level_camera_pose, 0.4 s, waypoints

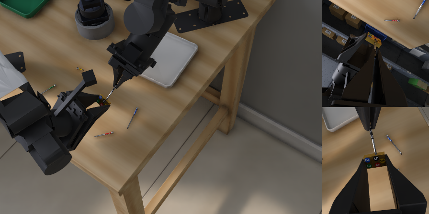R -154 789 502, 50 70 52, 67 7 -74, 30. L -115 759 532, -57 68 -46, 80 34 -50, 4. Camera 1676, -3 85 53, 100 3 0
R462697376550570552567507426030 L471690383443568454580534450004

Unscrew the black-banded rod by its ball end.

R461698375549570551567507426020 L470690383442568455564572526000
